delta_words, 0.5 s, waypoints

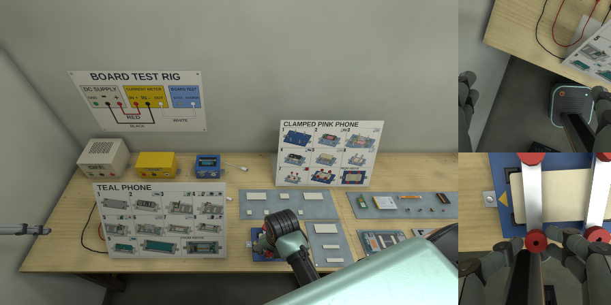R 137 775 220, 0 100 0, 100 0 0, 25, tips 0 -22 145, 12 20 146, -12 21 147. L -524 524 173, -6 98 16, 94 0 34, 126, tips 0 75 145, 12 -74 147, -12 -74 147. Base. Head -20 49. Camera 833, 0 76 65, 100 0 0

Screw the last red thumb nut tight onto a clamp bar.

R right 1 near 2 ccw 66 open 1t500501500i500500500m500500500 L right 0 tipnear 1 B500500500 E501500
